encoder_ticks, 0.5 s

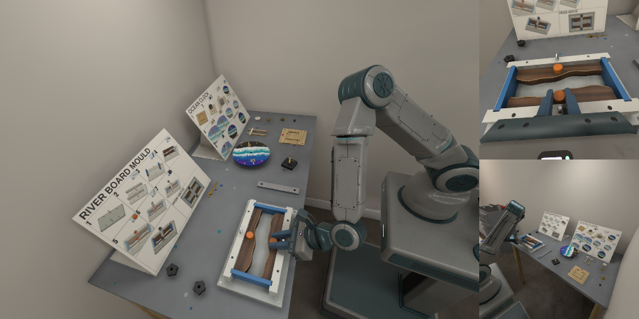R joints -10 47 51 127 57 -70 139, 483 333 60, 80 10 -59, 12 -99 0, 23. Torso joints 521. Base. Camera 384 656 704, 38 -65 -66, -90 -43 -9
1939,2586,2631,3491,2699,1256,3629,23,521,0,0,2048

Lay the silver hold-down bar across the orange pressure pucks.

1947,2558,2648,3501,2724,1265,3620,38,522,0,0,2048
